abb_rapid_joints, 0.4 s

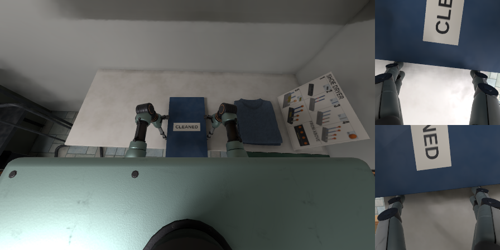R joints 5 -5 82 12 -86 4, 443 -139 40, 0 28 -96, 100 -7 -2, 126, tips 0 -75 146, 12 74 147, -12 74 147. L joints 5 -3 81 14 -86 3, 443 149 38, -1 -29 -96, -100 -7 3, 126, tips 0 75 145, 12 -74 146, -12 -74 146. Torso joints 901. Base. Head 0 66. Camera 114 0 819, 41 0 -91, 0 -100 0
T_ROB_R: MoveAbsJ [5.0,-4.6,81.5,12.0,-86.4,3.7], vmax, fine, tool0;
T_ROB_R: g_MoveTo 126.1;
T_ROB_R: Set_thumb [0.0,-74.9,145.6];
T_ROB_R: Set_index [11.5,74.3,146.6];
T_ROB_R: Set_middle [-11.5,73.8,146.5];
T_ROB_L: MoveAbsJ [5.2,-3.0,81.1,13.8,-86.5,3.4], vmax, fine, tool0;
T_ROB_L: g_MoveTo 126.1;
T_ROB_L: Set_thumb [0.0,75.3,145.2];
T_ROB_L: Set_index [11.5,-74.0,146.2];
T_ROB_L: Set_middle [-11.5,-74.4,146.4];
Set_torso [900.6];
Set_base [0.0,0.0,0.0];
Set_head [0.0,65.8];

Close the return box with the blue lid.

T_ROB_R: MoveAbsJ [4.8,-4.9,81.8,12.1,-86.3,4.2], vmax, fine, tool0;
T_ROB_R: Set_thumb [0.0,-75.0,144.6];
T_ROB_R: Set_index [11.5,73.3,146.1];
T_ROB_R: Set_middle [-11.5,73.9,146.4];
T_ROB_L: MoveAbsJ [4.9,-3.3,81.4,14.0,-86.3,4.1], vmax, fine, tool0;
T_ROB_L: Set_thumb [0.0,73.3,146.4];
T_ROB_L: Set_index [11.5,-73.3,146.9];
T_ROB_L: Set_middle [-11.5,-73.8,146.4];
Set_base [1.2,0.1,0.0];
